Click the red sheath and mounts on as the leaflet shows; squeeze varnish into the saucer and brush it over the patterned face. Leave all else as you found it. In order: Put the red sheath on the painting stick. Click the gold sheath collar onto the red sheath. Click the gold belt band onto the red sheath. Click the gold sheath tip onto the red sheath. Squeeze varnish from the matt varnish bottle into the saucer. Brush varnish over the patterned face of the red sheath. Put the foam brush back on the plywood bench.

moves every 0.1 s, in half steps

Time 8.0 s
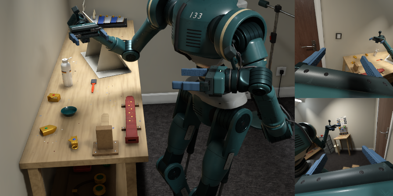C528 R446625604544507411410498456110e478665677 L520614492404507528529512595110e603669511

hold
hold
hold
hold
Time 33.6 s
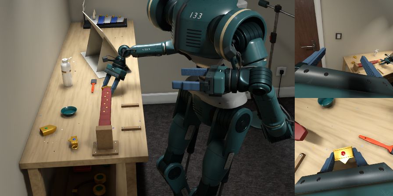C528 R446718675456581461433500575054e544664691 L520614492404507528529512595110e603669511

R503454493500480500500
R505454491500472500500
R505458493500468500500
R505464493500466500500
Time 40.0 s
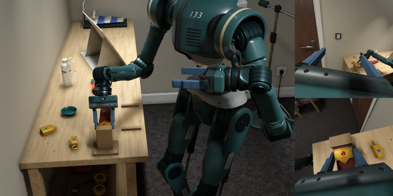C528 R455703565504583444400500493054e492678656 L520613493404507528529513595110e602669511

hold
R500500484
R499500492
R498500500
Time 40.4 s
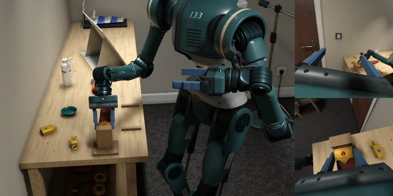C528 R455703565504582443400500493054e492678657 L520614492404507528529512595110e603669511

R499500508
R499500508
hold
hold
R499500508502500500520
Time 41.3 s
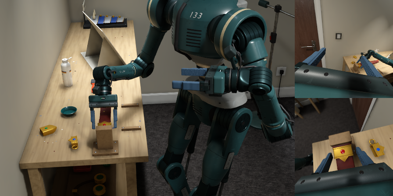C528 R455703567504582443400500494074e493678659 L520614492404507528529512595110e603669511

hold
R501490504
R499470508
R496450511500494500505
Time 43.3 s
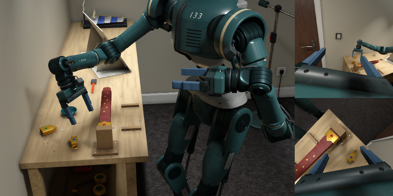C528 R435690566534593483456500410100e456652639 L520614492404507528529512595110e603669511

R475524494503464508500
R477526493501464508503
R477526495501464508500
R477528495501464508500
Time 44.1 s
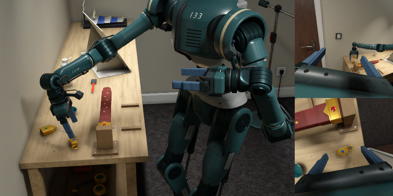C528 R425702564527596502510500401103e454643624 L520614492404507528529512595110e603669511

R485532496499474506500
R490524498499482504500
R496510499
R498502500
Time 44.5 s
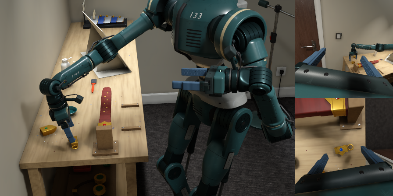C528 R423706563524597505521499402103e455642620 L520614492404507528529512595110e603669511

R500500500500500502500
hold
hold
R502516500
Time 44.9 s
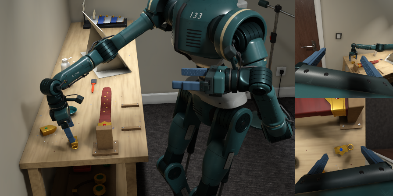C528 R423706563523597505521500402103e455643620 L520614492404507528529512595110e603669511

R504534499500502500500
R506546501
R506548501500500500460
R506544501502500500460
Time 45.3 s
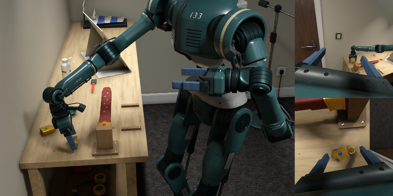C528 R424717564524597505521500402092e458645618 L520614492404507528529512595110e603669511

R506534499500500500460
R502518500500500500460
R500506500500500500460
R500502500500500500490
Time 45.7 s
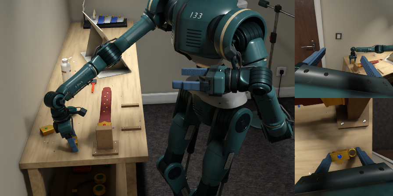C528 R425720564524597505521500402074e459645615 L520614492404507528529512595110e603669511

R500502500500500500490
R500502500500500500490
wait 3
R501482506
R502460512500504500500e488512542
R504438524500514500500
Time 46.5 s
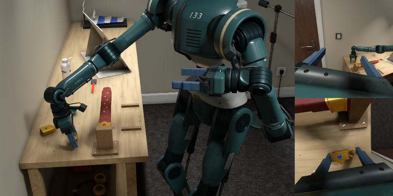C528 R425714565524597504518500402074e458646620 L520613492404507528529512595110e603669511

R505426534500526500500
R507424543500534498500
R508428551502536498500
R507432560500538498500
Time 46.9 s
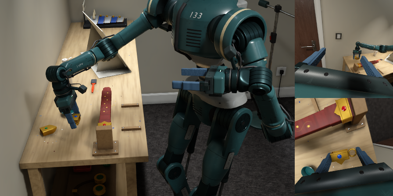C528 R426699574524597499496500400074e454648638 L520614492404507528529512595110e603669511

R508438566500538498500e491494586
R507446572500536498500e488478595
R508454576500536498500e493472596
R508462582502538498500
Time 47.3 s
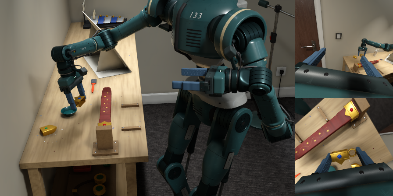C528 R428686592522597492465500406074e452645659 L520614492404507528529512595110e603669511

R509468584502538498500
R509474586500536498500
R509480586500536498500
R511488587500536498500
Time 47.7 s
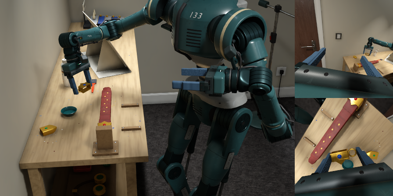C528 R430681611520597485440500420074e457640680 L520614492404507528529512595110e603669511

R511492587500536500500
R511498587500536500500
R514504589500536500500
R516510589500536498500
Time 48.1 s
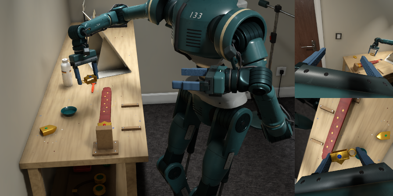C528 R433681628515597481422500437074e467628701 L520614492404507528529512595110e603669511

R518516588500536498500
R519522584500536500500
R520528580500536500500
R522538576500536500500
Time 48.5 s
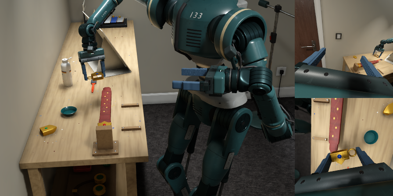C528 R438687649509597477407500464074e474598710 L520614492404507528529512595110e603669511

R525548569500538500500
R531556554500536500500
R534560537500532502500
R529554520500524502500
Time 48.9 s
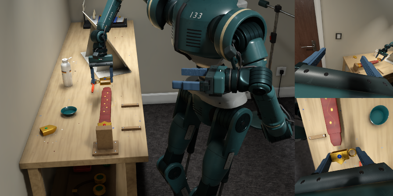C528 R445699659503597476401500489074e476589709 L520614492404507528529512595110e603669511

R521540505500514500500
R510522500
R502506500500502500500
hold
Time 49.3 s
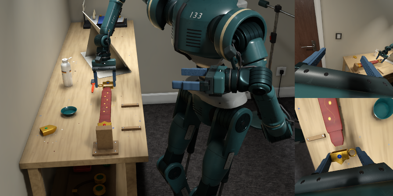C528 R446703659502597475400500494074e475591709 L520614492404507528529512595110e603669511

hold
hold
hold
R496500484502498502500
R495500468502496502500
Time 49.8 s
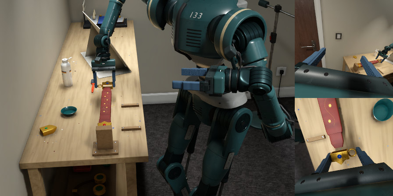C528 R446703657501597476400499493074e475592709 L520614492404507528529512595110e603669511

R499500454502498502500
R502500445
R503500451
R502500459
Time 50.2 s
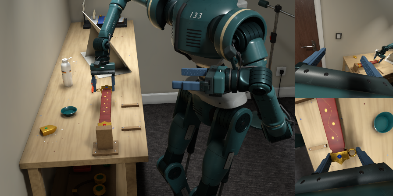C528 R446703647501597477400499493074e474601710 L520614492404507528529512595110e603669511

R504500457
R503500451
R504500437
R506500420
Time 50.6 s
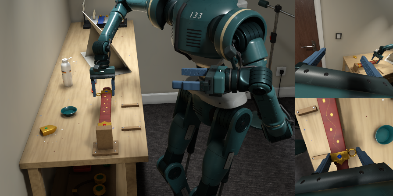C528 R447703634501597477400499492074e474614710 L520614492404507528529512595110e603669511

R504502410
R506500408
R506500408
R506502408
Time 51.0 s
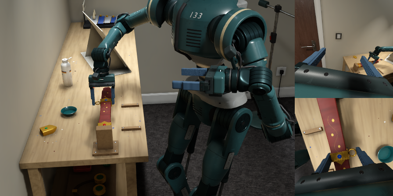C528 R449703614501597477400499492074e472638699 L520614492404507528529512595110e603669511

R504500408
R506500408
R506500406498500502500
R504500410
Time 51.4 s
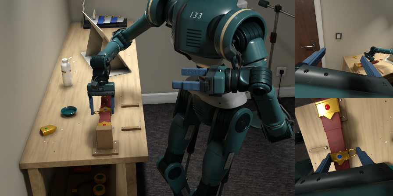C528 R450703593501597477400499492074e468653682 L520614492404507528529512595110e603669511

R504500422
R504500435
R503500453
R501500467
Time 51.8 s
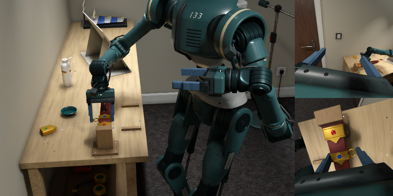C528 R451703581501597477400499493074e465658667 L520614492404507528529512595110e603669511

R500500476
R501500469
hold
R502500471
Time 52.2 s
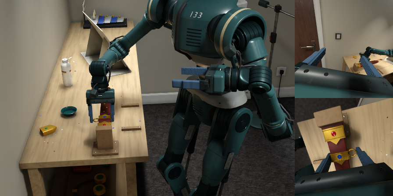C528 R451703581501598480400499492074e465659665 L520613493404507528529513595110e602669511

hold
hold
R501500480
R500500490
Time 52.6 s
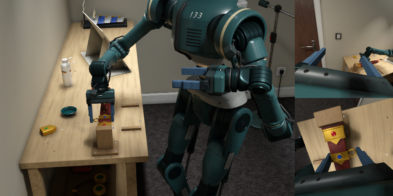C528 R451703581501598479400499493074e465659665 L520613492404507528529512595110e603669511

R500500498
R499500506
R499500506
hold
